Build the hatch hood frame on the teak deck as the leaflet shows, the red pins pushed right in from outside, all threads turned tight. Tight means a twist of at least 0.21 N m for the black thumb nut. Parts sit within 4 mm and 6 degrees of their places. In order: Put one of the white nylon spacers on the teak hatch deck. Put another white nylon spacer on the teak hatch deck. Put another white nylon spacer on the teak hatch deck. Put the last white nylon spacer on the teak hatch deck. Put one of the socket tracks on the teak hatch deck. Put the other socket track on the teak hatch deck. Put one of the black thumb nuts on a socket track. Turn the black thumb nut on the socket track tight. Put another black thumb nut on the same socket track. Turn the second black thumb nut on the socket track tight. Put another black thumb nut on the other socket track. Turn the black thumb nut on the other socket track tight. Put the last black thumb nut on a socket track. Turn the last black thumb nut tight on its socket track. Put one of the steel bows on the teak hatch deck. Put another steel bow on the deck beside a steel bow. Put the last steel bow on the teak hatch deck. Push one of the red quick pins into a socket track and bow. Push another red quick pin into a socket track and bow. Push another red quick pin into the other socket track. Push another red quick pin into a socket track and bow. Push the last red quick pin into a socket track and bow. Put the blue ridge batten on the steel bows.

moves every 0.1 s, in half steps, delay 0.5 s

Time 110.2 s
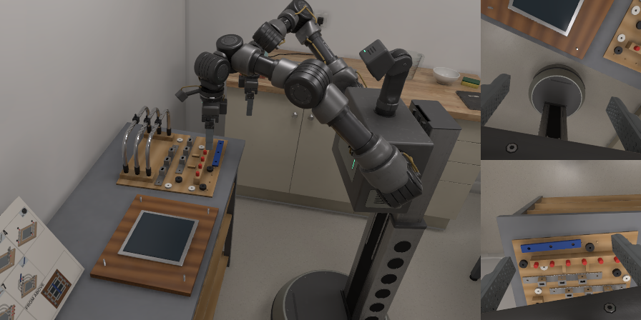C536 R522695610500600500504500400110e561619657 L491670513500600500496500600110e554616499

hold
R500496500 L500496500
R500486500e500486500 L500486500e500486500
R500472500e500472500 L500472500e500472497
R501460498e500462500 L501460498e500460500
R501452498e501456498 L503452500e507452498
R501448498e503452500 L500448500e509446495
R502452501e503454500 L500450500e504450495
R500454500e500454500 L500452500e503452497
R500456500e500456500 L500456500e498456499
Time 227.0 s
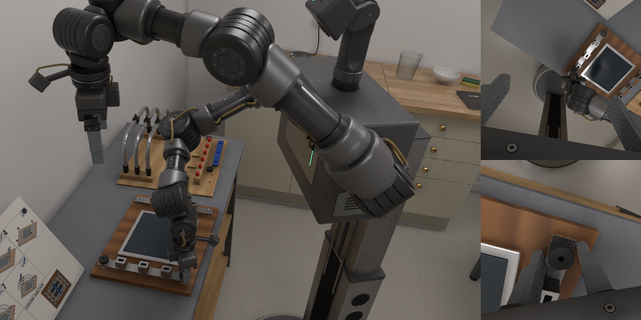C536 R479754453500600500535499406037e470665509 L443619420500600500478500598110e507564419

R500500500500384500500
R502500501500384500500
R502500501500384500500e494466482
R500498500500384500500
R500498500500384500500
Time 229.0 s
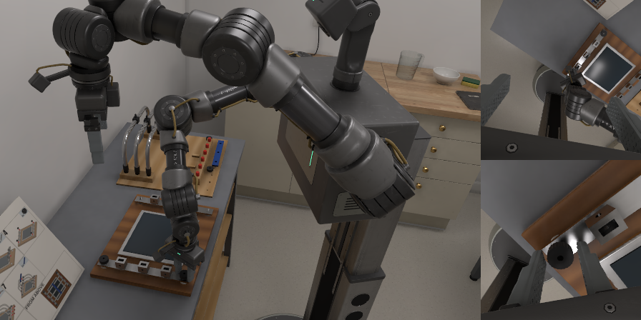C536 R479755453499600500408499539037e467648500 L443619420500600500478500598110e507565419

hold
R502500501
R499500502500500500463
hold
R500500500
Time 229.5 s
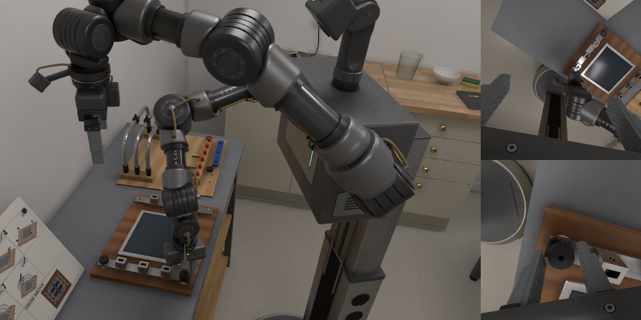C536 R479754453499600500407499463037e466647500 L443619420500600500478500598110e507565419

hold
R503500500500504500500
R503500500500540500500
R503500500500584500500
R503500500500610500500
R503500500498618499500
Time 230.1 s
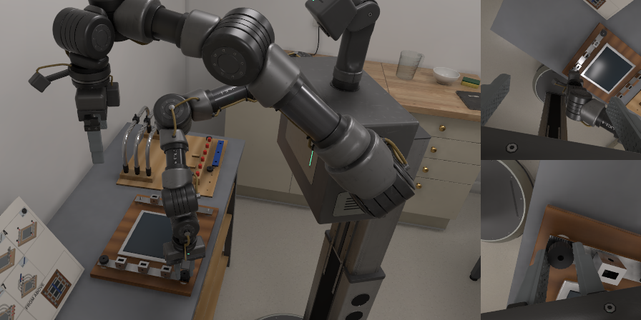C536 R479754453499600500407499462027e466647500 L443619420500600500478500598110e507565419

R502500501498616499500
R500500500500618500500
R500500500500618500500
R500500500500616500500
R500500500500616500500e503510505
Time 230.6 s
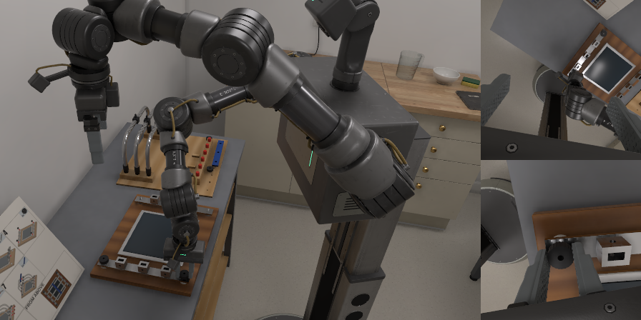C536 R479754453499600500401499513027e467651502 L443619420500600500478500598110e507565419

R502500501500616500500e498494499
R500500503500616500500e498498499
R500502503500616500500e499500502
R500502503500616500500e500502503
R500502503500618500500e500502503
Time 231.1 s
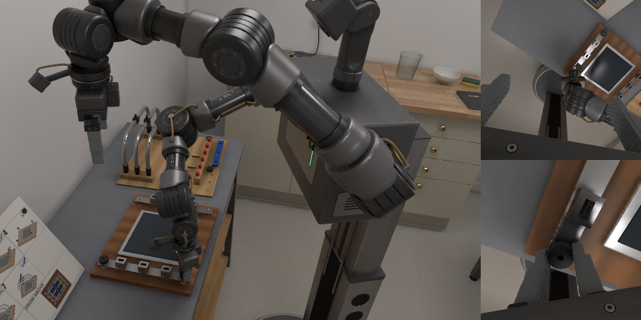C536 R479754453500600501475499597027e468661507 L443619420500600500478500598110e507564419

R500502503500616500500e499500502
R502502504500614500500e500504503
R502502504500616500500e499502504
R502502504500616500500e500504503
R502502504500616500500e500504503
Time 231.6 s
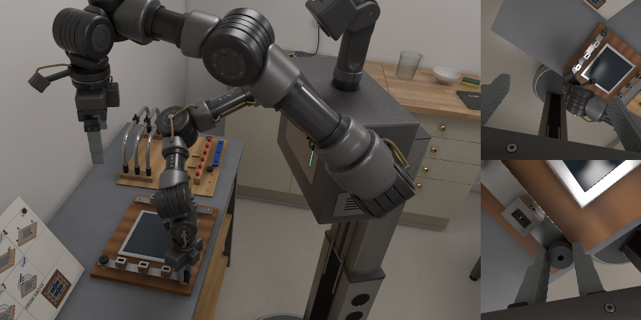C536 R479754453500600500574499567027e468661507 L443619420500600500478500598110e507564419

R503502503501618498500
R503502503501616498500e508524509
R503502503500612500500
R503502503500576500500
R503502503500532500500
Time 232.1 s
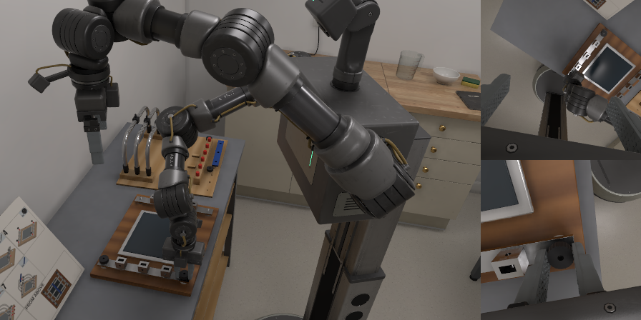C536 R479755453500600500594500467027e468661507 L443619420500600500478500598110e507565419

hold
hold
R500500500500500500500
hold
hold
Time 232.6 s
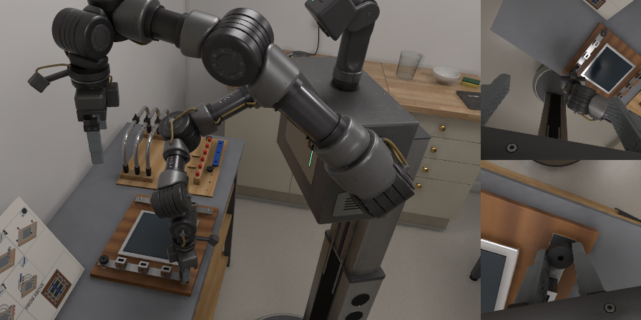C536 R479755453500600499537500407027e470666509 L443619420500600500478500598110e507565419

hold
R500500500500500500510
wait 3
R502500501500498500500
R503500500501468498500
R504500501501422498500
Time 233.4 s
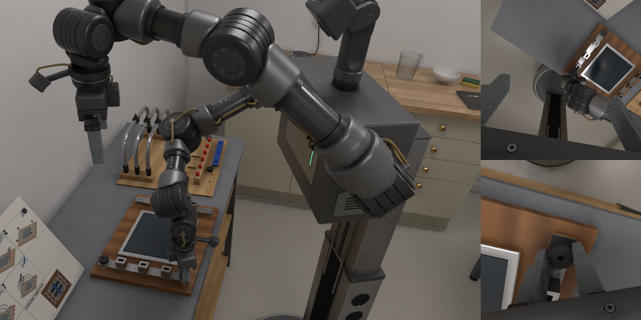C536 R479755453500600499533500405027e470666509 L443619420500600500478500598110e507565419

R503500500498394499500
R502500501500386500500e489468491
R499500502500384500500
R500498500500384500500
R501500498500386500500e493466484
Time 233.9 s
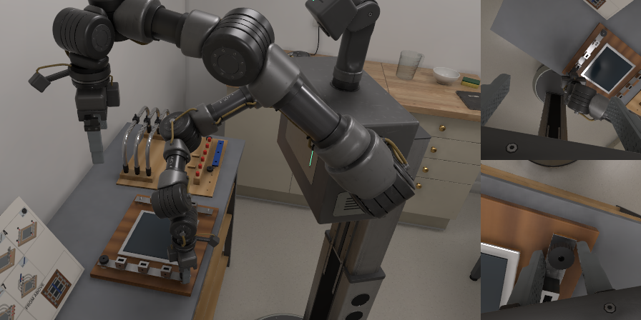C536 R479755453500600500541500409037e470666509 L443619420500600500478500598110e507565419

R501500498500384500500
R500498500500384500500
R500498500500384500500e498464477
R500500500500386500500
R500500500500386500500e500480487
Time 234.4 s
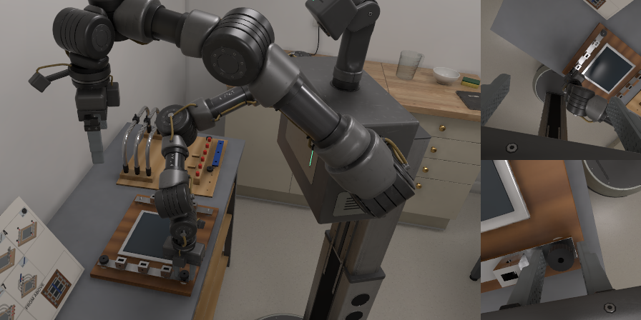C536 R479755453501600500600499499037e467657505 L443619420500600500478500598110e507565419

R500500500500384500500e500494497
R500500500500384500500e499496502
R500500500500384500500e500500500
R500498500500384500500e500502500
R500500500500384500500e500498500
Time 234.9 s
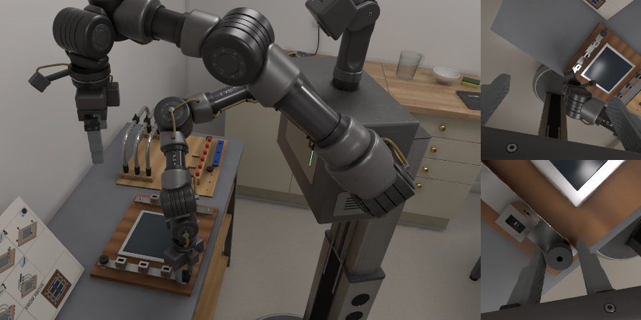C536 R479755453500600501558499582037e467649500 L443619420500600500478500598110e507564419

R500500500500384500500e499498502
R500500500500386500500e499502504
R500500500500386500500e499500502
R500500500500386500500e499498502
R502498501500384500500e499504504
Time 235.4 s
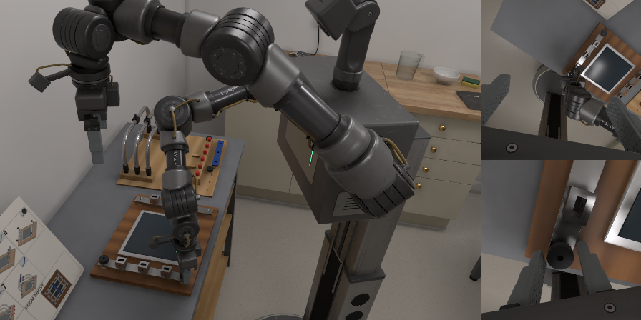C536 R479755453499600501446499584037e467648500 L443619420500600500478500598110e507565419

R500498500500414500500
R500500500500460500500
R500500500500490500500
hold
R500500500500500500463
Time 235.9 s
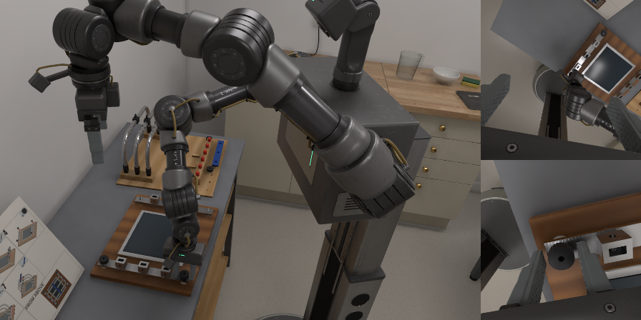C536 R479755453499600500400499494037e466648500 L443619420500600500478500598110e507565419

hold
hold
hold
hold
R502500501500530500500
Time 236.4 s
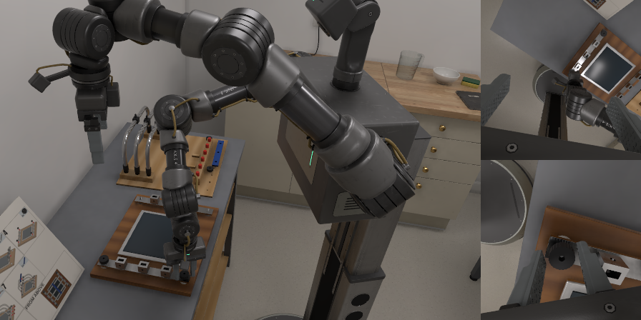C536 R479755453499600500406499466037e466648500 L443619420500600500478500598110e507565419

R502500501500576500500
R502500501500606500500
R502500501500616500500
R502500501500616500500
R502500501500616500500
